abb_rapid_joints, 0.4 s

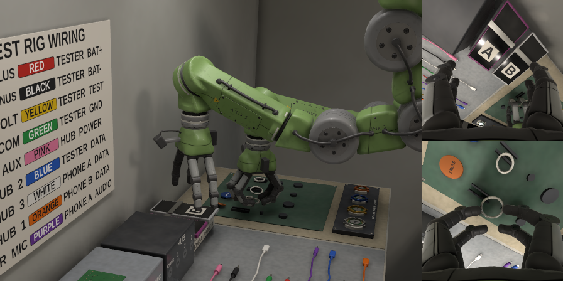R joints -44 5 47 52 133 131 -63, 422 137 835, 1 1 -100, -50 -86 -1, 33, tips 18 -25 130, 18 24 131, -18 16 129, -18 -17 129. L joints 24 -25 87 52 116 153 -117, 434 358 932, 1 0 -100, 88 -48 1, 126, tips 18 74 147, 18 -74 147, -18 -74 147, -18 74 147. Torso joints 700. Base. Camera -363 1279 1412, 61 -74 -29, -77 -64 2
T_ROB_R: MoveAbsJ [-43.9,5.4,46.7,52.3,132.7,130.8,-63.4], vmax, fine, tool0;
T_ROB_R: g_MoveTo 32.7;
T_ROB_R: Set_thumb [18.4,-24.7,130.4];
T_ROB_R: Set_index [18.4,23.9,131.1];
T_ROB_R: Set_middle [-18.4,16.4,128.8];
T_ROB_R: Set_ring [-18.4,-16.5,128.6];
T_ROB_L: MoveAbsJ [23.9,-24.6,87.0,52.5,116.0,152.8,-116.7], vmax, fine, tool0;
T_ROB_L: g_MoveTo 126.1;
T_ROB_L: Set_thumb [18.4,74.0,146.6];
T_ROB_L: Set_index [18.4,-74.1,146.5];
T_ROB_L: Set_middle [-18.4,-74.1,146.5];
T_ROB_L: Set_ring [-18.4,74.1,146.5];
Set_torso [699.9];
Set_base [0.0,0.0,0.0];

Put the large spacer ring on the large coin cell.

T_ROB_R: MoveAbsJ [-48.8,-15.7,59.5,65.7,125.8,140.7,-65.3], vmax, fine, tool0;
T_ROB_R: g_MoveTo 17.6;
T_ROB_R: Set_thumb [18.4,-21.7,129.5];
T_ROB_R: Set_index [18.4,19.3,129.1];
T_ROB_R: Set_middle [-18.4,18.3,129.8];
T_ROB_R: Set_ring [-18.4,-18.0,129.1];
T_ROB_L: MoveAbsJ [23.9,-24.6,86.9,52.5,116.1,152.7,-116.6], vmax, fine, tool0;
